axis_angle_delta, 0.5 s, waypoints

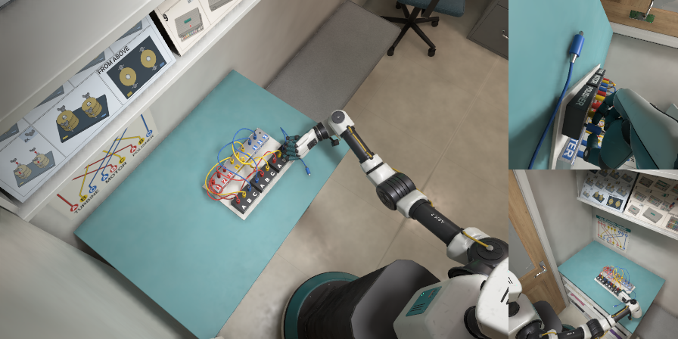R 692 -194 55, 79 42 -46, -46 89 2, 8, tips 15 29 106, 18 60 110, 7 45 62, -10 43 55, -22 42 50. Base. Camera 371 375 1272, 25 -32 -91, -72 -69 5

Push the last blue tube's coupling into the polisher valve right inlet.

position: 0.3 0.2 0.4; gripper: 0.5; thumb: 0.2 0.4 0.0; index: 0.0 0.2 -0.1; middle: 0.0 -0.2 0.8; ring: 0.0 -0.2 0.6; little: 0.0 -0.2 0.3
